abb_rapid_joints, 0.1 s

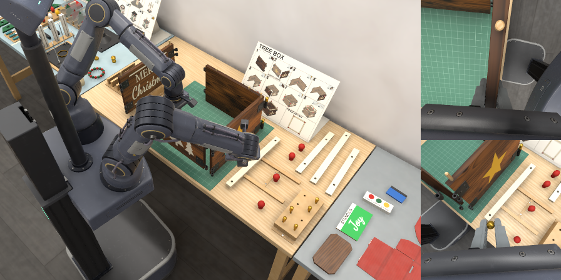R joints 63 12 23 104 12 54 -102, 387 -409 249, 31 38 -87, 78 -63 1, 13. L joints -34 46 22 97 -32 61 -10, 341 -109 229, 0 1 -100, -99 -12 0, 15. Torso joints 587. Base. Camera -237 -948 1313, 43 48 -77, 75 -66 1
T_ROB_R: MoveAbsJ [62.8,11.9,23.1,103.9,12.3,53.9,-101.6], vmax, fine, tool0;
T_ROB_R: g_MoveTo 12.7;
T_ROB_L: MoveAbsJ [-34.4,46.0,21.7,96.8,-32.2,60.9,-9.5], vmax, fine, tool0;
T_ROB_L: g_MoveTo 14.9;
Set_torso [586.8];
Set_base [0.0,0.0,0.0];

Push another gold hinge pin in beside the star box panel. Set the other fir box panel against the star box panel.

T_ROB_R: MoveAbsJ [60.9,5.5,25.2,110.2,13.6,55.9,-102.9], vmax, fine, tool0;
T_ROB_R: g_MoveTo 0.0;
T_ROB_L: MoveAbsJ [-34.8,49.6,20.2,96.4,-33.8,57.7,-8.3], vmax, fine, tool0;
T_ROB_L: g_MoveTo 0.0;
Set_base [0.2,-0.1,0.0];
